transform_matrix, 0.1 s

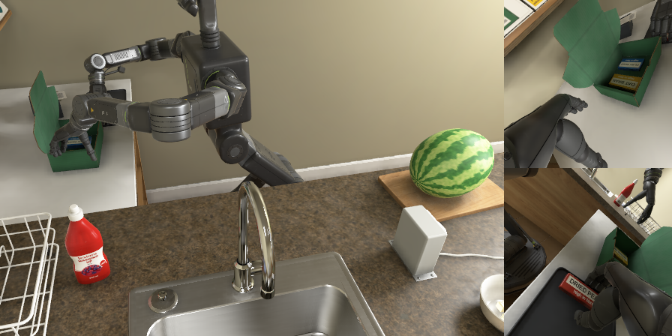R 393 -296 864, 0 0 -100, 13 99 0, 52, tips 15 13 125, 21 80 125, 4 81 125, -13 81 121, -27 82 109. L 501 138 984, 0 0 -100, -77 64 0, 96, tips 15 12 123, 21 -105 124, 4 -107 126, -12 -107 121, -28 -104 103. Base. Camera 391 1363 1740, -30 -75 -59, -93 36 2
right matrix: -0.991 0.135 0.003 0.393 0.135 0.991 0.000 -0.296 -0.002 0.001 -1.000 0.864; gripper: 0.052; thumb: 0.015 0.013 0.125; index: 0.021 0.080 0.125; middle: 0.004 0.081 0.125; ring: -0.013 0.081 0.121; little: -0.027 0.082 0.109
left matrix: -0.637 -0.771 -0.002 0.501 -0.771 0.637 -0.003 0.138 0.003 0.000 -1.000 0.984; gripper: 0.096; thumb: 0.015 0.012 0.123; index: 0.021 -0.105 0.124; middle: 0.004 -0.107 0.126; ring: -0.012 -0.107 0.121; little: -0.028 -0.104 0.103
base: 0.000 0.000 0.000

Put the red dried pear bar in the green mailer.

right matrix: -0.991 0.133 0.002 0.392 0.133 0.991 0.000 -0.300 -0.002 0.001 -1.000 0.864; thumb: 0.015 0.013 0.124; index: 0.021 0.079 0.125; middle: 0.004 0.079 0.125; ring: -0.013 0.082 0.121
left matrix: -0.637 -0.771 -0.002 0.501 -0.771 0.637 -0.002 0.138 0.003 0.000 -1.000 0.984; little: -0.028 -0.103 0.103
